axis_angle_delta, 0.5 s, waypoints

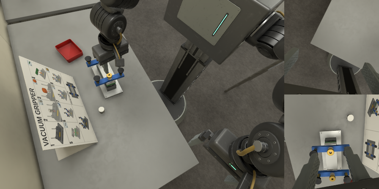R 510 -93 336, 0 0 -100, 99 -11 0, 44. L 533 343 434, 0 0 -100, 0 -100 0, 110. Base. Camera 714 206 840, -38 -25 -89, -73 67 12

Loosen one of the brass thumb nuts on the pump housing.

right position: -0.9 -2.3 -3.8; rotation: 0.00 0.00 -1.00 65.3
left position: 0.0 0.0 0.0
base: 0.0 0.0 0.0
